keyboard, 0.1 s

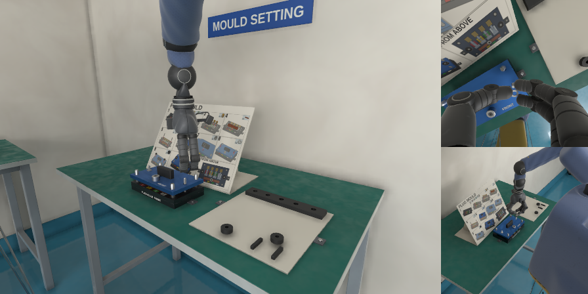R -101 254 713, 1 100 0, 28 0 -96, 4, tips 0 -15 159, 15 9 159, -15 15 161. Base. Camera 1136, 0 26 97, 100 1 0

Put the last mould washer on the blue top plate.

> a1 f3 w1 x4
